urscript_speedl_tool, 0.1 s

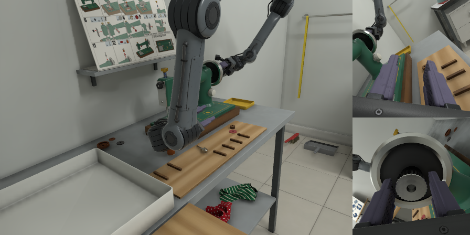R 177 250 1233, -67 0 -74, -48 76 44, 50. L 78 303 783, 68 0 73, 53 69 -49, 38. Base. Camera 449, -3 36 93, 100 7 0

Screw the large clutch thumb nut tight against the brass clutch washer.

speedl(in_tool([0.000, 0.000, 0.000, 0.00, 0.00, 0.00]), a=5) # right
rq_move(137) # right
speedl(in_tool([0.000, 0.000, 0.000, 0.00, 0.00, 0.00]), a=5) # left
rq_move(152) # left
set_base([0.000, 0.000, 0.00])
